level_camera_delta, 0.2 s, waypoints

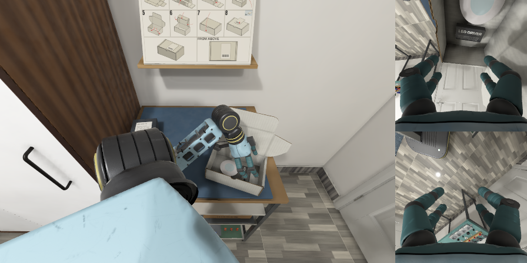R 378 332 -124, 5 100 5, 73 -7 68, 59, tips 18 -37 131, 19 38 131, -19 38 131, -19 -37 131. L 189 514 335, 49 86 -14, 22 3 98, 79, tips 19 48 131, 19 -47 131, -19 -47 132, -19 48 131. Base. Head 63 46. Camera 651, 0 72 69, 100 0 0

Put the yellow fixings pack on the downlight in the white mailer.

R500500500500500500501t500500500i500500500m500501500r500500500 L489496495498494502501t500500500i500500500m500500500r500500501 B500500500
